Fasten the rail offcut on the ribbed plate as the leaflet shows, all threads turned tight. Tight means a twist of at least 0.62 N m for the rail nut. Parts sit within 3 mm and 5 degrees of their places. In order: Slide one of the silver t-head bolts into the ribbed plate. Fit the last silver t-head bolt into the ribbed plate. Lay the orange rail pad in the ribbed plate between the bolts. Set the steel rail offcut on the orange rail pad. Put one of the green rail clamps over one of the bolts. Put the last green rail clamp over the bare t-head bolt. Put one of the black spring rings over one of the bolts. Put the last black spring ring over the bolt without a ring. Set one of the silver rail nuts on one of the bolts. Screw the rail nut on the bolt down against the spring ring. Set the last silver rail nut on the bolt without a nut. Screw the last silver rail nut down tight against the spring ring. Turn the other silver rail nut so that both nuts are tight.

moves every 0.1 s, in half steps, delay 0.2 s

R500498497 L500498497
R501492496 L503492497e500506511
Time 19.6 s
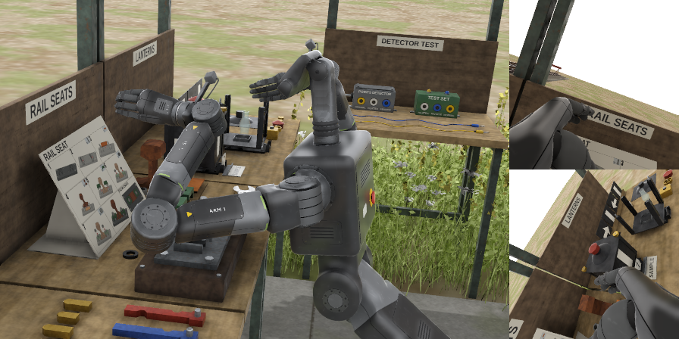C518 R509609781404519477484533593096t515488623i521606624m504606625r487607622l472604602e590659794 L437605676455534583586541530096t515512623i521394624m504394625r487393622l472396602e457648586

R504478496e494486500 L504478496e501514530
R506462497501500501500e494472500 L506462497501500501500e508512540
R506450497e499458499 L504450496e513502544
R504442496e503446500 L504442496e514492545
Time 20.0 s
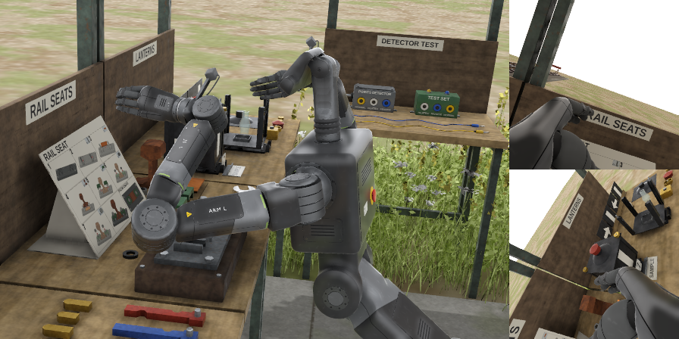C518 R510605781404518477484533593096t515488623i521606624m504606625r487607622l472604602e590655794 L438600676455534583586541530096t515512623i521394624m504394625r487393622l472396602e457649591

R501446496e504448499 L501448496e515486538
R500452497e504454499 L497454497e517484528
R497454497e506456497 L496456499e518482527
R497456497e504458496 L499458499e518482527
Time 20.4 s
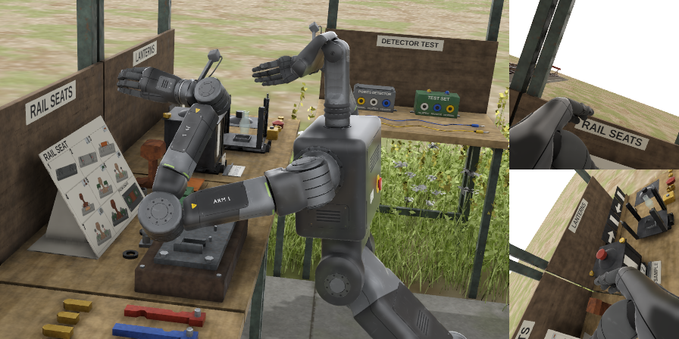C518 R510594781404518477484532593096t515488623i521606624m504606625r487607622l472604602e590644794 L439589676455533583586542530096t515512623i521394624m504394625r487393622l472396602e461646599

R499456499e504458496 L499458499e518482527
R497456500e503458497 L497458497e520484534
R496462499e500464497 L496464499e521490535
R496474499e497478494 L496478499e525500534
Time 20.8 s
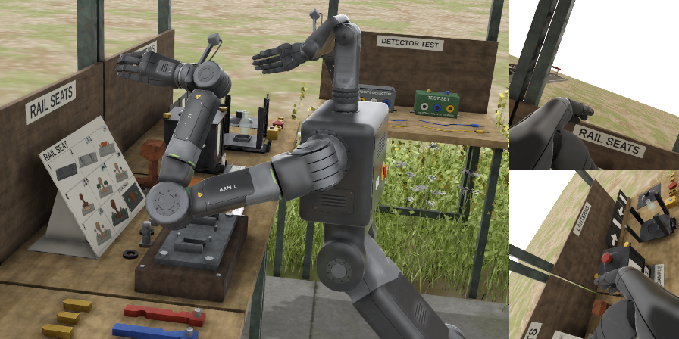C518 R510585781404518478484532593096t515488623i521606624m504606625r487607622l472604602e591637793 L438581676455533583586542530096t515512623i521394624m504394625r487393622l472396602e464643603

R497490497499500499500e496492496 Le521510533
L499500499
L499500499
R499494499 L500496497500500500500
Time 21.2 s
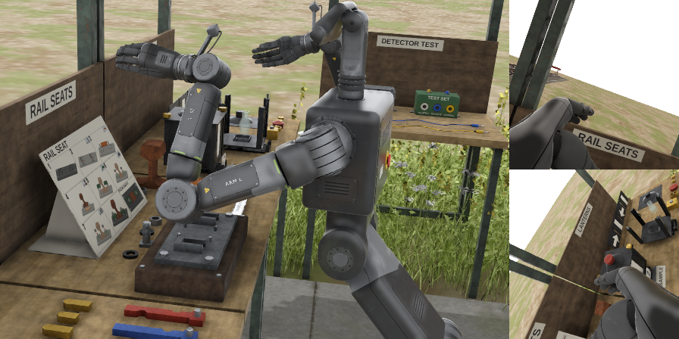C518 R509582781404519477484533593096t515488623i521606624m504606625r487607622l472604602e591632792 L438577676455533583586542530096t515512623i521394624m504394625r487393622l472396602e468643610

L500496497
L500498494
L499502487499500499500
L500510475497500494500
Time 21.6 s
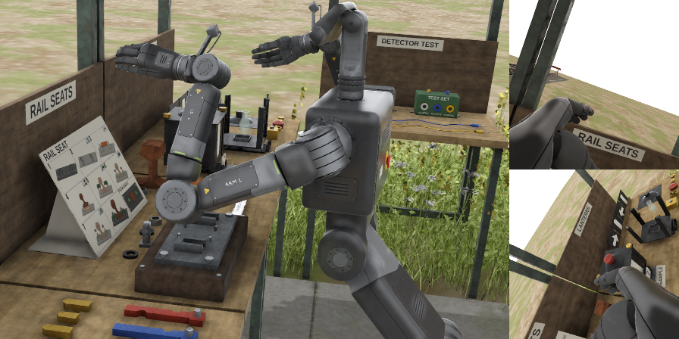C518 R509582781404519477484533593096t515488623i521606624m504606625r487607622l472604602e591631792 L437577676455534583586541530096t515512623i521394624m504394625r487393622l472396602e468643611

L499520456494500491500
L497530438492500489500
L495538421490500484500
L496544411489500483500
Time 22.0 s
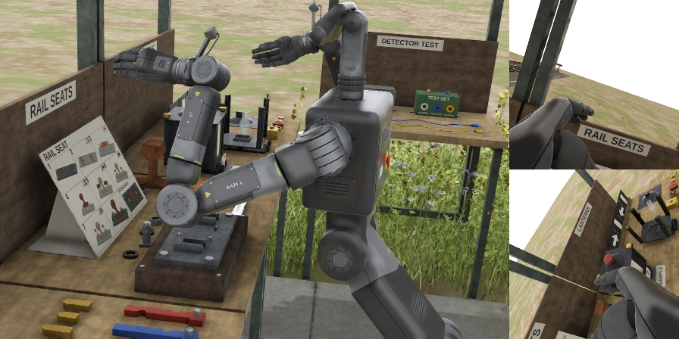C518 R509582781404519477484533593096t515488623i521606624m504606625r487607622l472604602e591631792 L437582667457539581588538528096t515512623i521394624m504394625r487393622l472396602e469645605

L496548405489500483500
L496548402487500482500
L495548404487500482500e531512412
L495548407487500482500e540506395
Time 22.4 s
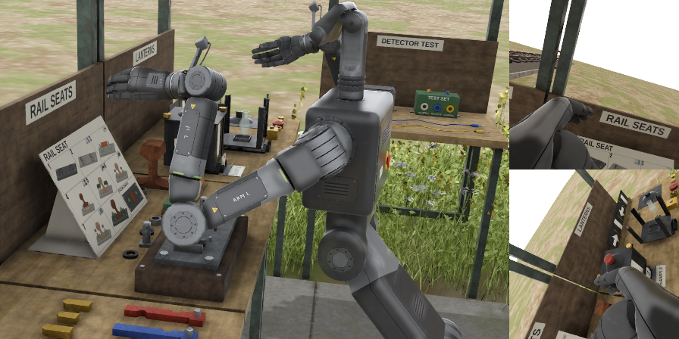C518 R509581781404519477484533593096t515488623i521606624m504606625r487607622l472604602e591632792 L437593648463551578593528525096t515512623i521394624m504394625r487393622l472396602e474650591

R500498497 L495550404487500482500e553500386
L495550401487500482500e557502401
L493548402487500482500e555506422
L495548407487500482500e560500424
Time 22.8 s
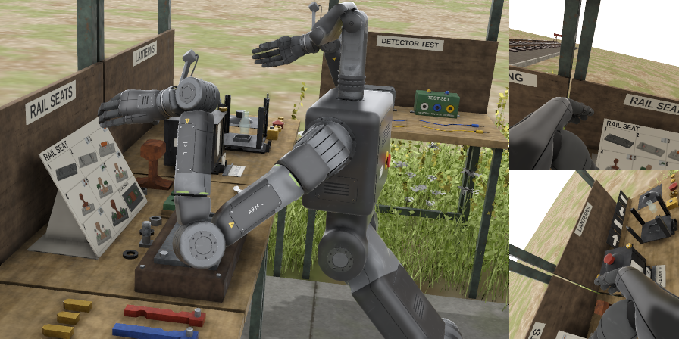C518 R509581781404519477484533593096t515488623i521606624m504606625r487607622l472604602e591632792 L436604627471562573596518523096t515512623i521394624m504394625r487393622l472396602e485651569

L493550408487500482500e558498434
L493548408487500482500
L495542421489500483500e541502465
L496538431490500484500e544490459
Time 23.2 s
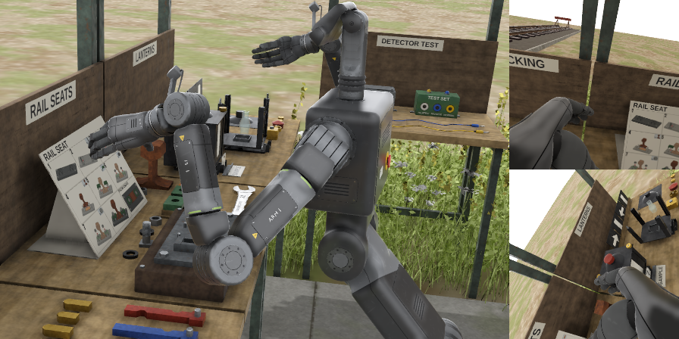C518 R509581781404519477484533593096t515488623i521606624m504606625r487607622l472604602e591632792 L436613610479571568597508522096t515512623i521394624m504394625r487393622l472396602e494652558

L496528450493500490500e534490466
L497516469494500494500
L497506486
L497500497
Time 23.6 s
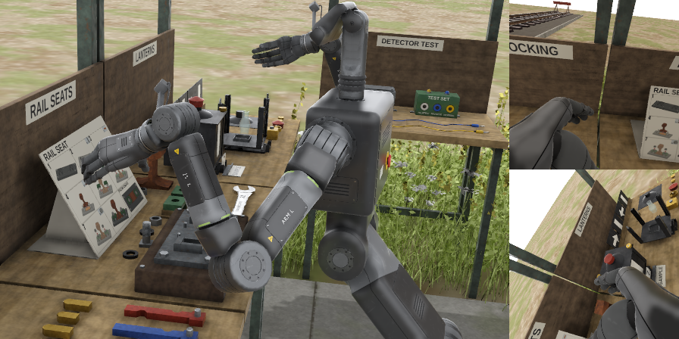C518 R509581781404519477484533593096t515488623i521606624m504606625r487607622l472604602e591632792 L436621596486576563598500521096t515512623i521394624m504394625r487393622l472396602e503651550

hold
hold
hold
hold
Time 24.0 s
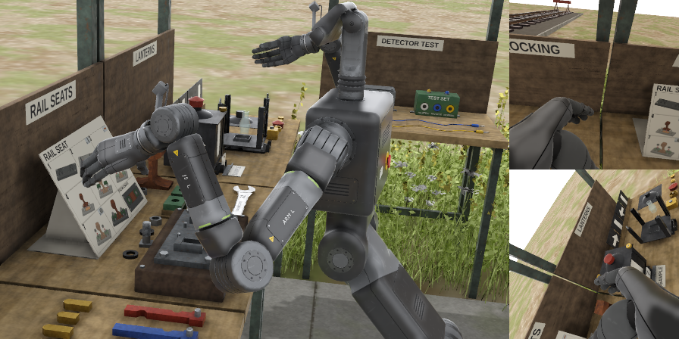C518 R509581781404519477484533593096t515488623i521606624m504606625r487607622l472604602e591632792 L435621595486577563598500522096t515512623i521394624m504394625r487393622l472396602e503651550

hold
L499498501
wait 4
R494500494499498501500
R489500486496492501500
R480500474492486503500
R476500465487480504500
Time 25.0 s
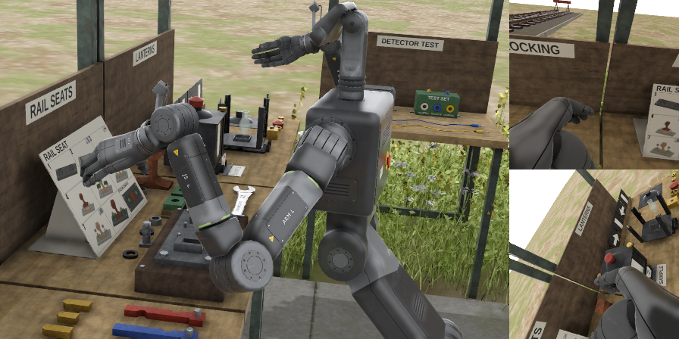C518 R509581779405518475482534592096t515488623i521606624m504606625r487607622l472604602e591632792 L435621595486577563598500522096t515512623i521394624m504394625r487393622l472396602e503651550

R472500452483476506500
R468500442476472507500
R468498431470466507500
R471496422462462507500e497498500
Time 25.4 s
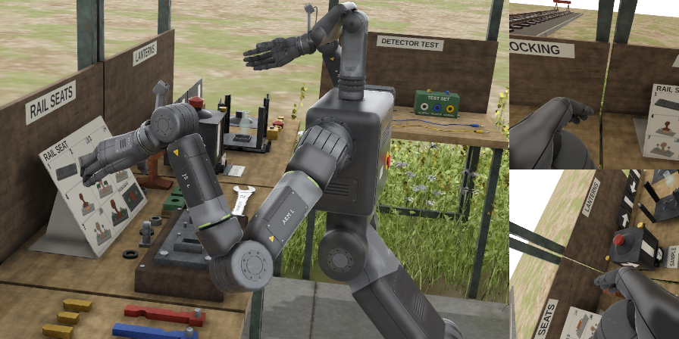C518 R503581769410510457466544583096t515488623i521606624m504606625r487607622l472604602e589631793 L435621595486577563598500522096t515512623i521394624m504394625r487393622l472396602e503651550

R473492416455458506500e497494500
R479486411446456503500e494498503
R486480412438456500500e492500503
R492472415429456497500e492502503
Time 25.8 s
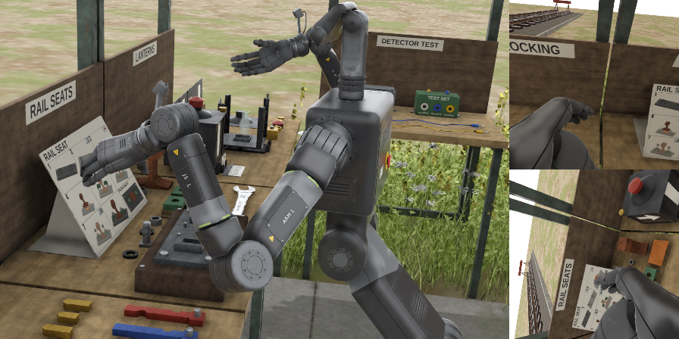C518 R499580752424492436446562557096t515488623i521606624m504606625r487607622l472604602e589631793 L435621595486577563598500522096t515512623i521394624m504394625r487393622l472396602e503651550

R496462422419456493500e489502503
R499454436412456488500e490498501
R497448455404458483500e493498501
R492446477397462476500e490498501
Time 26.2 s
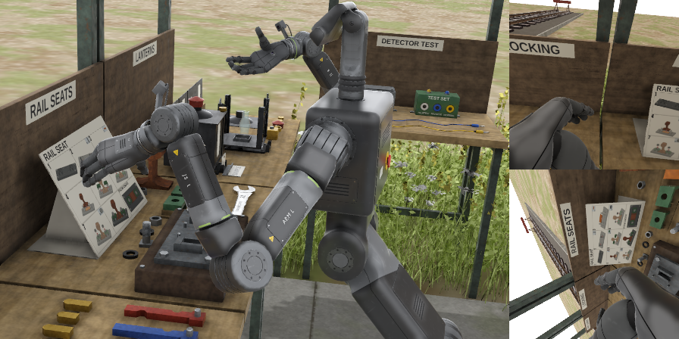C518 R498570733447451431441580489096t515488623i521606624m504606625r487607622l472604602e586630793 L435621595486577563598500522096t515512623i521394624m504394625r487393622l472396602e503651550

R479450501393468469500e487502501
R466456525388472461500e487500501
R460460542386472459500e487502501
R463462554381470457500
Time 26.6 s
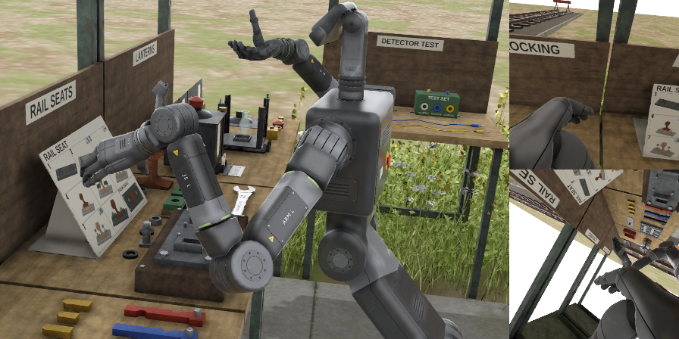C518 R495559732447424464464560428096t515488623i521606624m504606625r487607622l472604602e585629794 L435621595486577563598500522096t515512623i521394624m504394625r487393622l472396602e503651550

R462470561376470454500
R456490561377470453500
R446516556380470450500
R439540549384472446500e470510498
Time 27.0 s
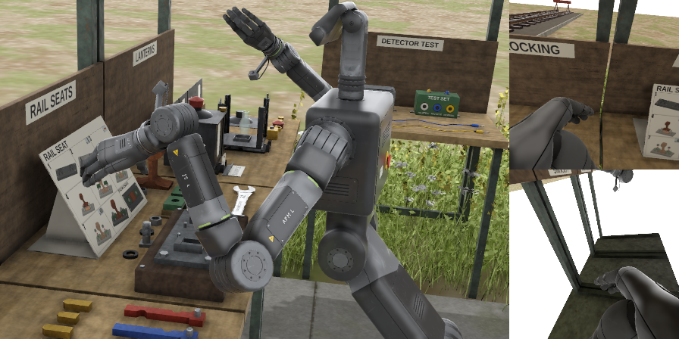C518 R486553746424437515492487401096t515488623i521606624m504606625r487607622l472604602e581630794 L435621595486577563598500522096t515512623i521394624m504394625r487393622l472396602e503651550

R438562539387474443500e469508497
R441584525391478439500e472506497
R448600510398482437500e473504498
R459610493405486436500e473502498
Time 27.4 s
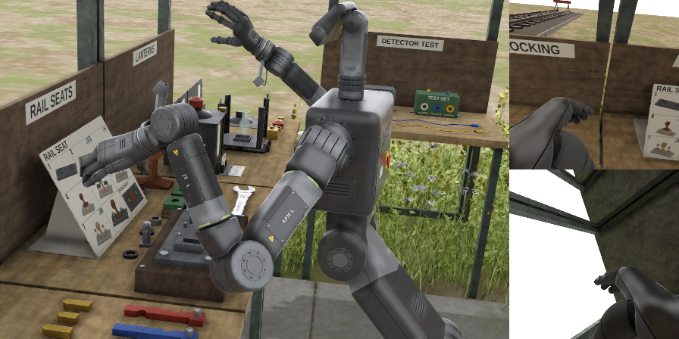C518 R472566756404496528487419443096t515488623i521606624m504606625r487607622l472604602e575632793 L435621595486577563598500522096t515512623i521394624m504394625r487393622l472396602e503651550

R470616479413492435500e473500498
R485614470422496436500e475498497
R499614462429498435500e476498499
R513606459439500436500e479498499
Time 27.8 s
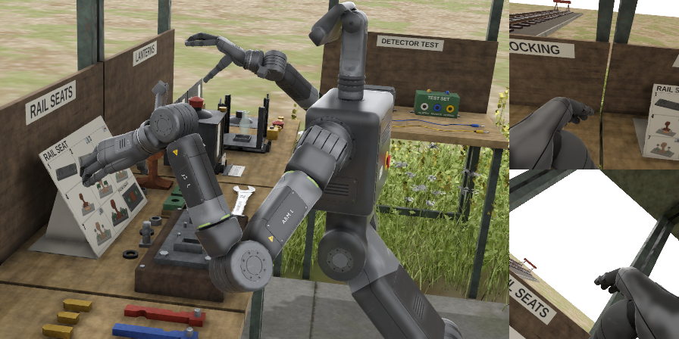C518 R465595751418557499443418506096t515488623i521606624m504606625r487607622l472604602e568632793 L435621595486577563598500522096t515512623i521394624m504394625r487393622l472396602e503651550

R524596459451502439500e482496499
R533584459459504442500e479494499
R537564461468502450500e482494499
R537542466475500460500e486494500
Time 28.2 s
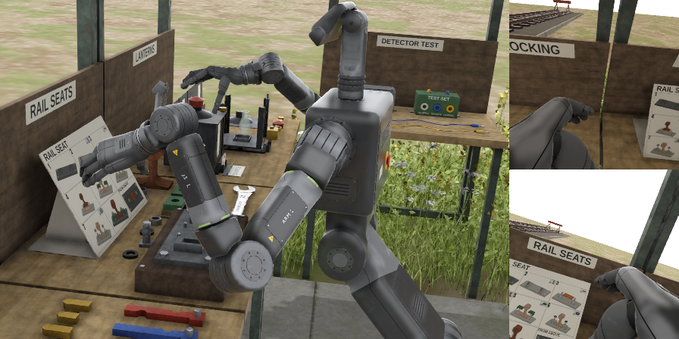C518 R469615742446580474417453530096t515488623i521606624m504606625r487607622l472604602e565632792 L435621595486577563598500522096t515512623i521394624m504394625r487393622l472396602e503651550

R535530470479500467500e492494500
R533522476483500472500
R530516482487498476500
R526514486492498480500
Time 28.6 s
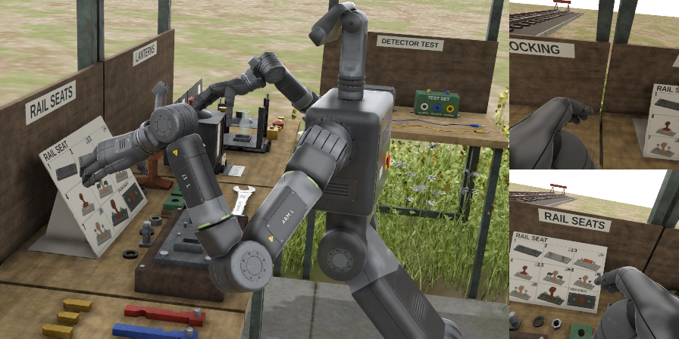C518 R479625733472586458408487537096t515488623i521606624m504606625r487607622l472604602e562631792 L435621595486577563598500522096t515512623i521394624m504394625r487393622l472396602e503651550

R518510490494500486500
R510506493497500492500
R506502497
hold
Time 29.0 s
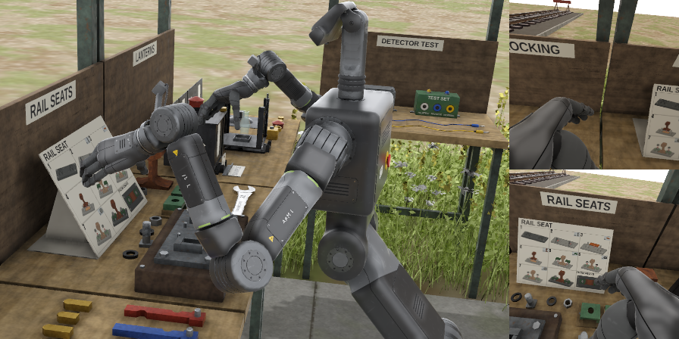C518 R483628731481587454407500537096t515488623i521606624m504606625r487607622l472604602e561630792 L435621595486577563598500522096t515512623i521394624m504394625r487393622l472396602e503651550

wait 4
R500498503
hold
hold
R500498500
Rm500498500
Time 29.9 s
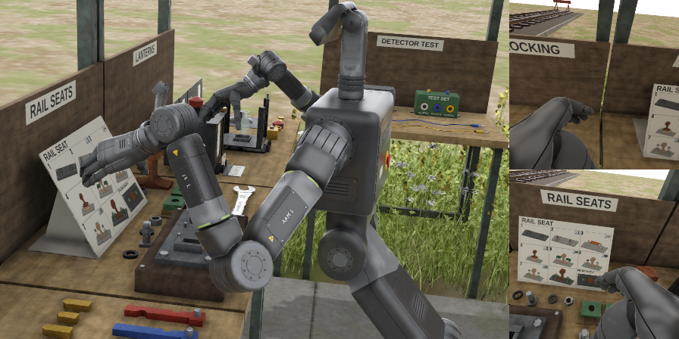C518 R484628731482587454407500536096t515488623i521606624m504606625r487607622l472604602e561630792 L435621595486577563598500522096t515512623i521394624m504394625r487393622l472396602e503651550

Ri498500500m500481499r500489501l500498501
Ri496500500m500456485r500458494l502476507
Ri495500500m502444462r502436467l506446496
Rm502458456r503448447l507438468
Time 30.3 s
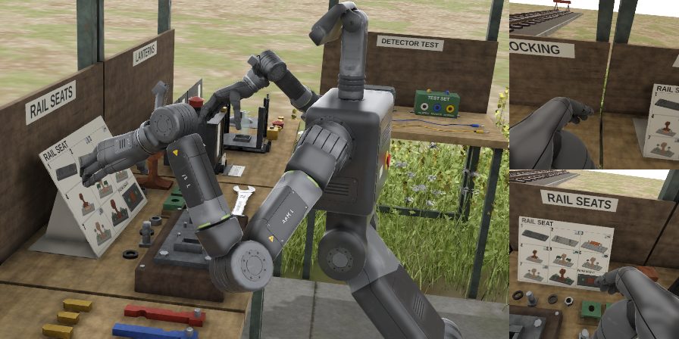C518 R484628731482587454407500536096t515488623i520606624m504595625r487600622l472603603e561630792 L435621595486577563598500522096t515512623i521394624m504394625r487393622l472396602e503651550

Ri498500500m502482468r502476456l504462454
Rl502488463
Rm500499494l500500484
Rm500500496r500501495l501500494
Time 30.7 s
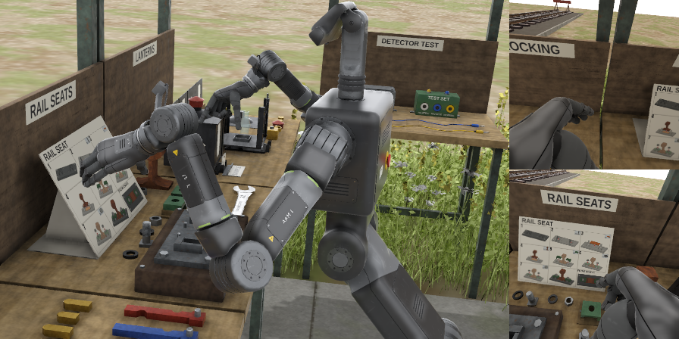C518 R484628731482587454407500536072t515488623i516605624m506544580r490539572l478538570e561630792 L435621595486577563598500522096t515512623i521394624m504394625r487393622l472396602e503651550

Rr500501496l501500498 B499497505
Rm500500498 B496488516
B491475532
B488464547
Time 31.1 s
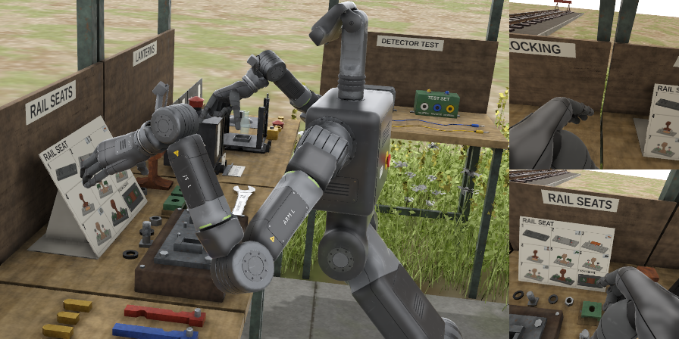C518 R483628730482587454406500535072t515488623i516606624m506544575r490540567l479539560e561630793 L436622594486577563597500523096t515512623i521394624m504394625r487393622l472396602e504651550

B485455559
B484449566
B483446570
B484447570
